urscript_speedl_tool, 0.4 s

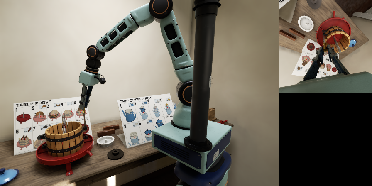R -300 200 743, -32 94 8, -21 1 -98, 17. Base. Camera 481, 0 19 98, 100 1 0

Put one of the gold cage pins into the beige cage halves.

speedl(in_tool([0.005, -0.001, 0.014, 0.00, 0.00, 0.00]), a=5)
rq_move(255)
set_base([0.000, 0.000, 0.000])
